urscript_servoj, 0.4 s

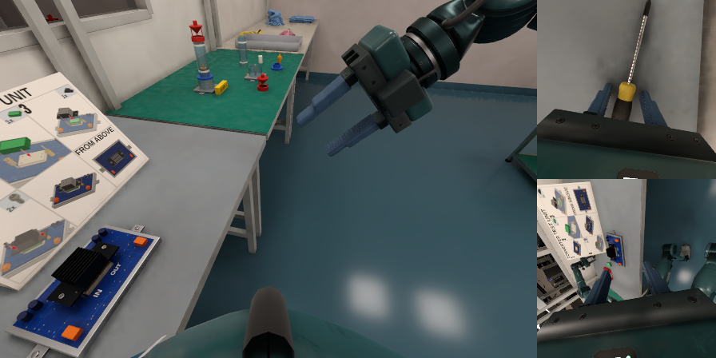R joints 143 49 -126 115 -25 50 41, 379 -73 1086, 0 71 -71, -1 -70 -71, 56. L joints 84 96 -103 42 -77 75 -99, 187 804 817, 0 5 -100, 70 72 4, 50. Torso joints 314. Base. Head 0 43. Camera 112 0 1247, 73 0 -68, 0 -100 0
servoj([2.4900, 0.8586, -2.1936, 2.0138, -0.4345, 0.8767, 0.7128]) # right
rq_move(124) # right
servoj([1.4597, 1.6736, -1.8062, 0.7358, -1.3358, 1.3070, -1.7304]) # left
rq_move(140) # left
set_torso([0.314])
set_base([0.000, 0.000, 0.0000])
set_head([-0.0002, 0.7504])

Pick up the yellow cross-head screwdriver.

servoj([1.4587, 1.6758, -1.8063, 0.7376, -1.3305, 1.3035, -1.7321]) # left
rq_move(255) # left
set_base([0.000, 0.000, 0.0002])
